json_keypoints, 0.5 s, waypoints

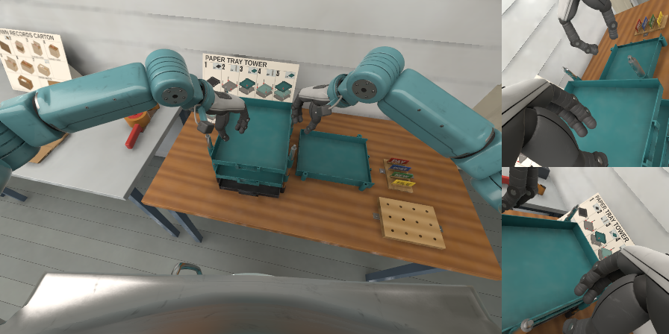R 511 -125 326, -2 6 -100, 90 43 0, 30, tips 15 24 124, 24 69 125, 7 69 126. L 474 63 326, 2 -1 -100, -71 70 -2, 30, tips 15 -24 124, 24 -69 125, 7 -69 125. Base. Camera 102 6 716, 56 1 -83, 3 -100 0
{"right": {"points": [514.4, -132.3, 445.7, 488.7, -136.0, 325.9, 534.1, -114.5, 326.1], "thumb": [15.0, 24.1, 124.4], "index": [23.7, 69.3, 125.3], "middle": [6.9, 69.4, 125.8]}, "left": {"points": [472.2, 64.6, 446.0, 456.3, 80.8, 325.5, 492.1, 45.6, 326.6], "thumb": [14.8, -24.0, 124.5], "index": [23.7, -69.2, 125.3], "middle": [6.6, -69.3, 125.2]}, "base": [0.0, 0.0, 0.000]}

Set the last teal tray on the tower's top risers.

{"right": {"points": [515.3, -135.7, 445.2, 489.6, -139.4, 325.3, 535.4, -117.9, 325.5], "thumb": [15.1, 24.1, 124.3], "index": [23.7, 68.7, 125.3], "middle": [6.9, 69.4, 125.7]}, "left": {"points": [473.4, 61.9, 445.5, 457.2, 78.5, 325.1, 493.3, 43.0, 326.0], "thumb": [14.9, -23.2, 124.5], "index": [23.8, -69.9, 125.2], "middle": [6.6, -69.2, 125.2]}, "base": [37.8, -103.3, 0.080]}
